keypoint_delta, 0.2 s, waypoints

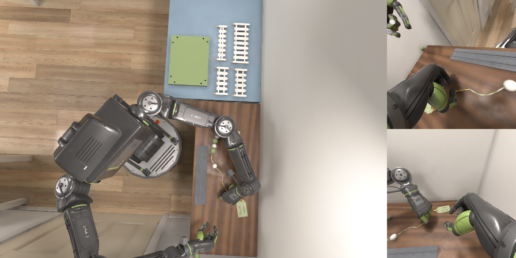R 81 1081 -331, 34 76 55, 92 -13 -38, 12, tips 15 28 124, 15 66 126, 6 43 74, -10 41 66, -21 39 59. L 174 1223 -187, -1 99 11, 67 -8 74, 5, tips 17 -32 107, 18 -62 108, 6 -44 74, -10 -40 66, -21 -39 59. Base. Camera 1263, 0 99 11, 100 0 0

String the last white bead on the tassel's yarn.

R500500500496501501504500498t500500500i500500500m500500500l500501499 L503499502488501498499500500t500500500i500500501m500500500r500500500l500500500 B500500500
